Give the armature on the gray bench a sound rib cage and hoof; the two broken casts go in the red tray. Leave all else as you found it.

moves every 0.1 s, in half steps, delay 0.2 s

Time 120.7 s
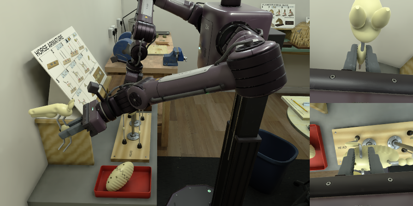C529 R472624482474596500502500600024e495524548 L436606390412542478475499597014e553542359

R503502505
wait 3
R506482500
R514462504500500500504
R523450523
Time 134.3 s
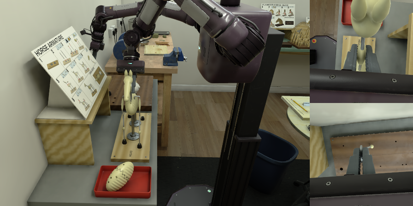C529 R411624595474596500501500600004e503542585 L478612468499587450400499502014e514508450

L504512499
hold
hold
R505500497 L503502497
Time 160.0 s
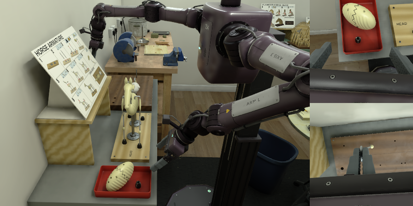C529 R410620594474597502502499600004e502549584 L505648413437577512518500598110e589548358

R582470475e567478566
R588484460e564478555
R587496447e555474540 L502502499
R587504441e553476533
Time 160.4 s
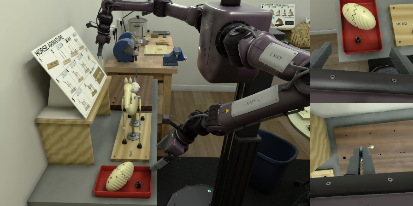C529 R423611591474596502502498600004e515544599 L505648413437577512518500598110e588548358

R589504441e550488530
R590504442498498499500e545502527
R590504444
R588504445
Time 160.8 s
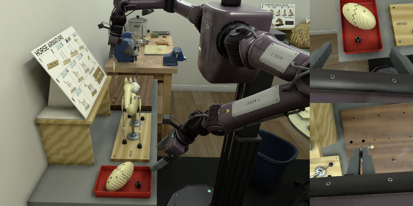C529 R443611578474596502502499600004e528540608 L505648413438577512518500598110e589548358

R588504445
R586502443
R588504443
R588504443e510490503
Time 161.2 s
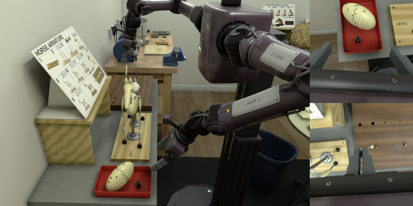C529 R464611565473596501502499600004e537543613 L505648413437577512518500598110e589548358

R588504443e502482499
R587504441e493478496
R580510441499500498500e478482488
R552518438e451484476
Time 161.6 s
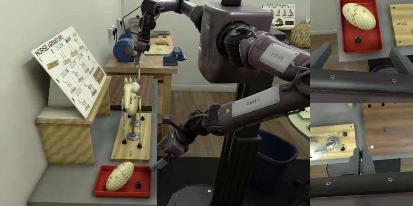C529 R483612552473596501502499600004e538541613 L505648413437577512518500598110e588548358

R516526434498500499500e428476460
R490526437e427456447
R479520447e439454448
R479512457
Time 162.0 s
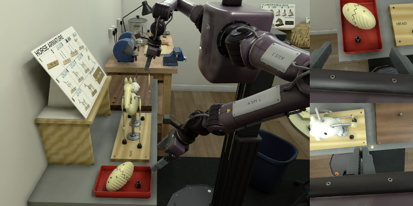C529 R492616538474597500502500600004e525534605 L505648413437577512518500598110e588548358

R485508465
R493504479498502501500
hold
R501502502500500500500
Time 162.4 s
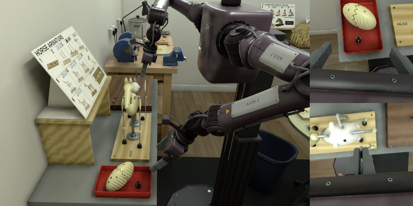C529 R487618528474597500502500600004e517531597 L505648413438577512518500598110e588548358

hold
R500502500
R495502488
R490502476
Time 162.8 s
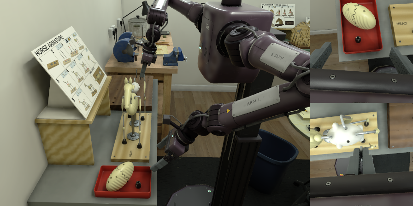C529 R487618528474597500503501600004e516531597 L505648413437577512518500598110e588548358

R489506472
R489512472502502501500
R495514482
R499512496
